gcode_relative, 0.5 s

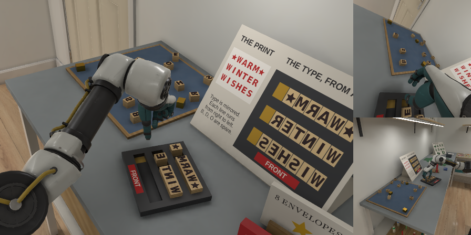R 512 -457 76, -1 0 -100, 95 31 -1, 28, tips 15 25 124, 23 69 126, 6 68 125, -10 41 64, -22 39 57. Base. Camera -101 -777 635, 74 30 -60, 42 -91 6

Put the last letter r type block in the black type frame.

G91 G1 X55.5 Y76.3 Z0.2 A0.0 B-0.2 C-38.9 S28.0
M100 (ring) 0.0 -1.0 0.7
M100 (little) -0.2 -0.1 1.5
